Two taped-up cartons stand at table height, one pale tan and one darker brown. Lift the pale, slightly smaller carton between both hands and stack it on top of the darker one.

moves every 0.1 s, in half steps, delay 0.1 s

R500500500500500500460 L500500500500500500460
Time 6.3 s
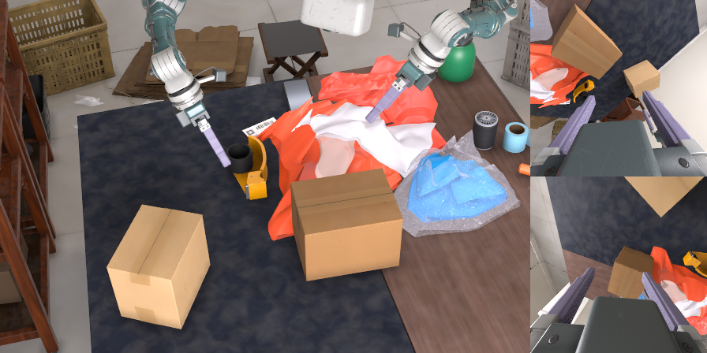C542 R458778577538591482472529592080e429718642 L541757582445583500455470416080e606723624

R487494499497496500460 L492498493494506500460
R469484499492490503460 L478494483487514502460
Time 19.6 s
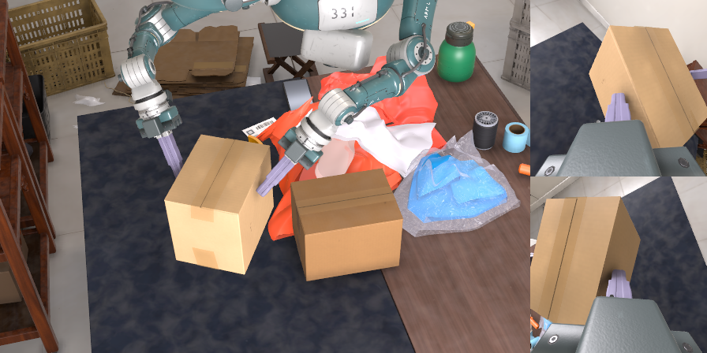C542 R438774559530585457408538513000e423731639 L479774546433571477430451552000e559732598

R505472497e503468500 L488468505e495466503
R505482497e503480500 L488478505e496480502
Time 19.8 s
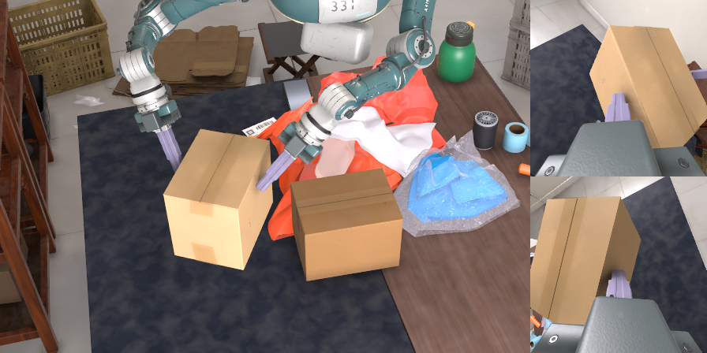C542 R438771559530585457408538513000e424727639 L479772546433571477430451552000e559728598

L488486505
hold
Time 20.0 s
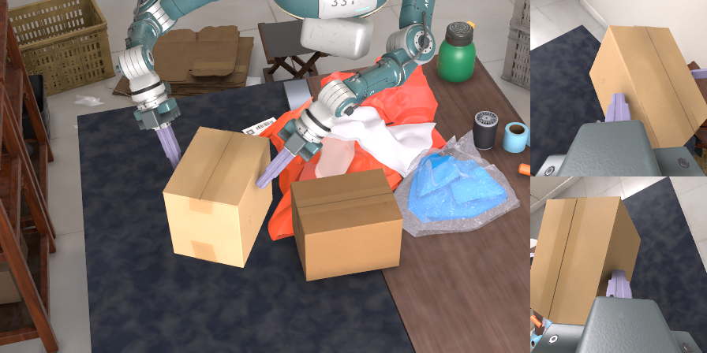C542 R438770559530585457408538513000e424726639 L479771546433571477430451552000e559728598

hold
hold
R519496506498498496500 L501492511500502506500
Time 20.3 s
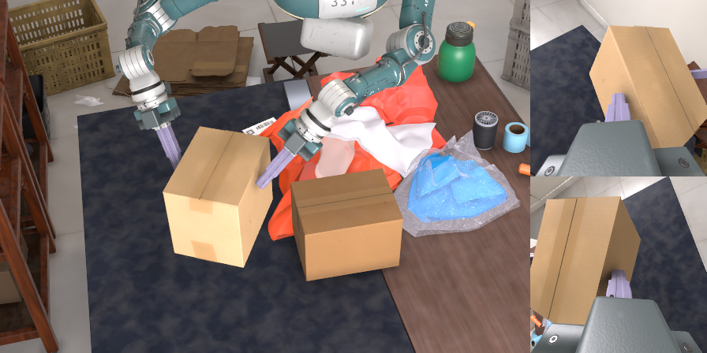C542 R438770559530585457408538513000e424726639 L479771546433571477430451552000e559728598

R535496515497496495500 L517492523
R554498526497494492500 L537494537502500507500
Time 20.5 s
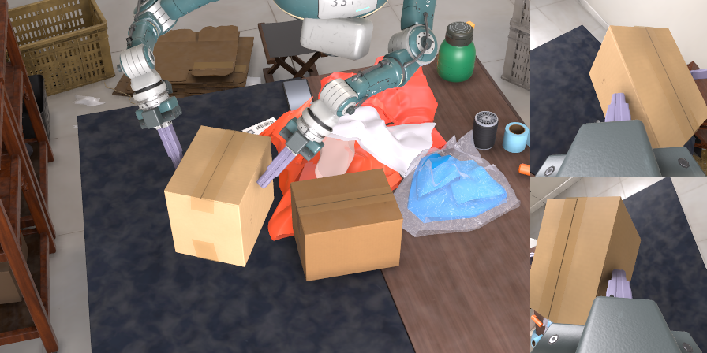C542 R441770560531585457409539512000e424727641 L481771547433570477430451552000e563730599

R565498532495490490500 L549492548501500508500
R578498539496486489500 L562494557501496508500
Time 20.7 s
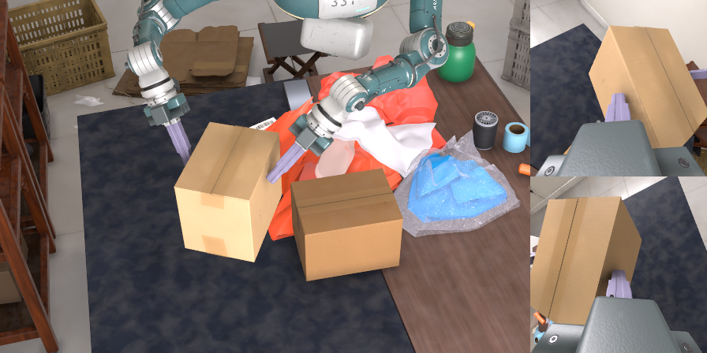C542 R446770563533584457409541509000e426728644 L487771551432569476430449551000e570734601

R587498544498484487500 L571494565501494508500
R589500543498480487500 L576496569502492510500
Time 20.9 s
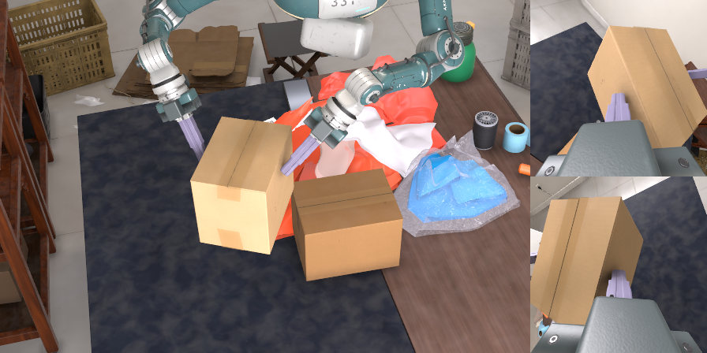C542 R454770568538582458410544505000e428729648 L496771557432568474430448549000e580738606

R592500543496476486500 L577496573502488510500
R591500539496474486500 L576498574502486507500
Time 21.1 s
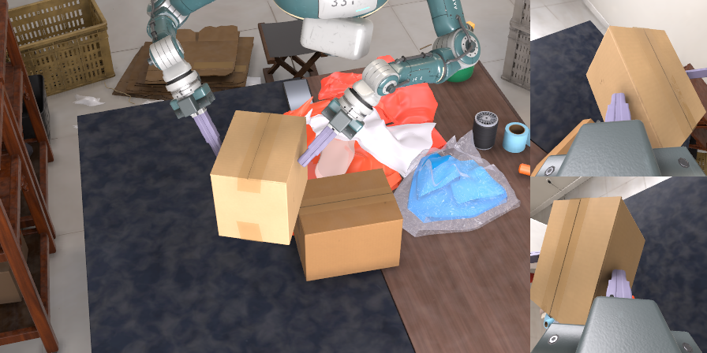C542 R463771572544581460412547498000e430730651 L505771564432567471429447545000e590741614

R591502539499474486500 L574498573502484507500
R592506538499472486500 L574502573501484508500
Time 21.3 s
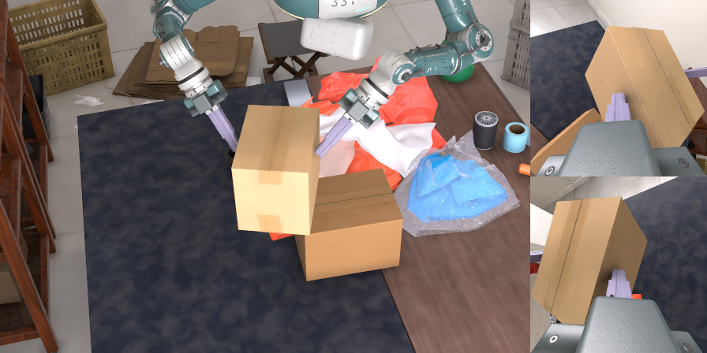C542 R472771576550579464414550490000e432730652 L514771571433566467426446541000e598742623

R592508538499470486500 L573506572501482508500
R592514538499470486500 L572512573501480508500
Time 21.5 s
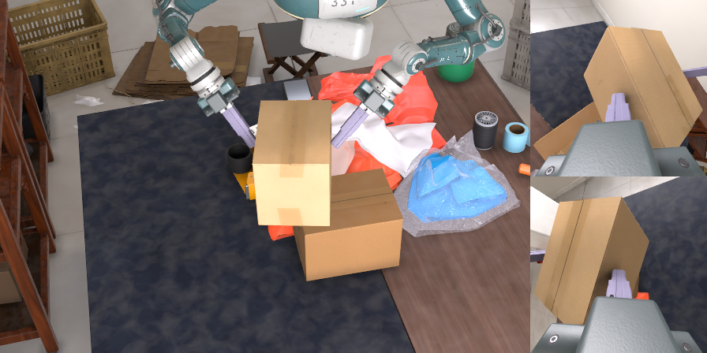C542 R480772580556577469417553482000e432731652 L522772578434565462425444535000e606741633

R592520538501470487500 L570518572501480508500
R591530539501472487500 L569528570501482508500
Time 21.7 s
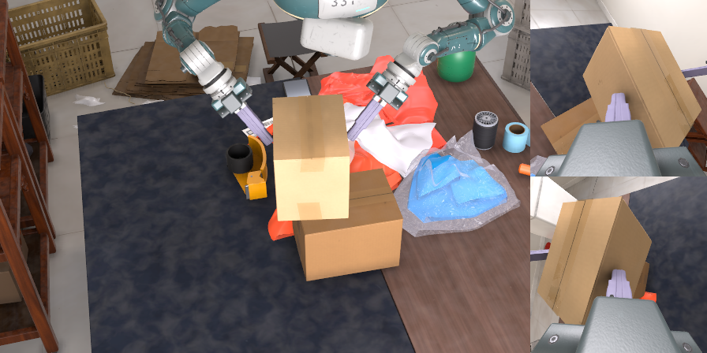C542 R487774582560575474420555476000e433732651 L529774584436564458424443531000e610739639

R585540537501476487500 L561538564499486507500
R573554535501482490500 L552550553499492507500
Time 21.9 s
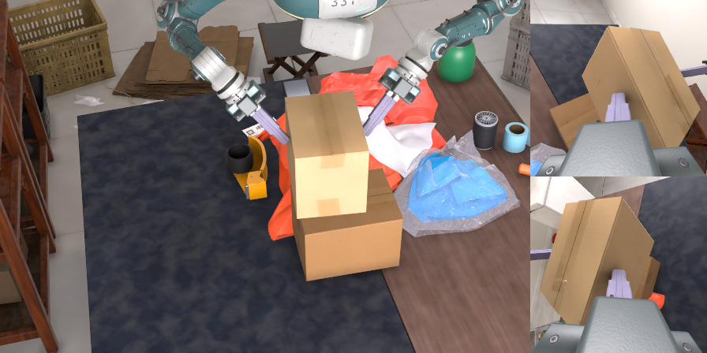C542 R495777586565573479425558469000e434734650 L537778590437563454423442526000e616734650

R560562528501488490500 L538558538499496507500
R544566522 L524562524
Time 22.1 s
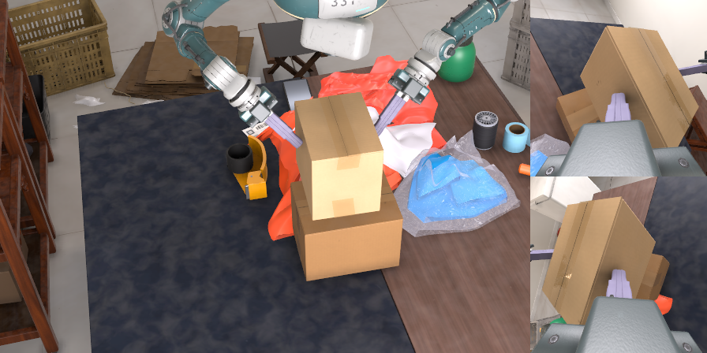C542 R503785589568571484429560465000e438738649 L544785596438562452423441523000e620727659

R530562518 L511558515
R519554511 L500548506
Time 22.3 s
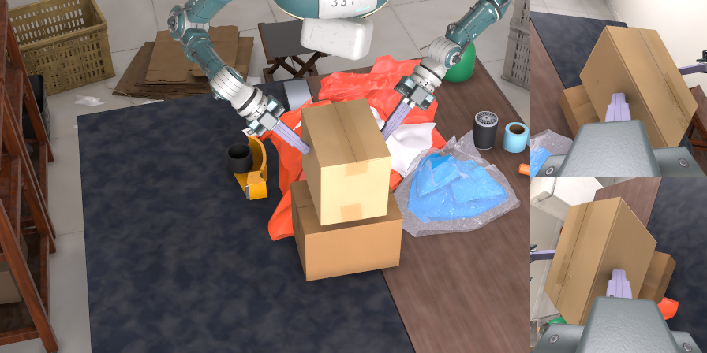C542 R505792591569571484429561464000e441740650 L546792598438562452423441523000e620727659

R513544506501498496500 L496540502
R510534504e517512499 L493528499
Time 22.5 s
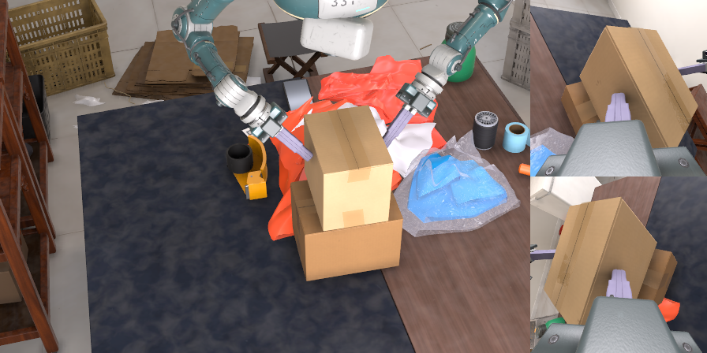C542 R506797591569570484430561464000e442741650 L547797599438562452423441523000e619729658

R507524504 L490518496
hold
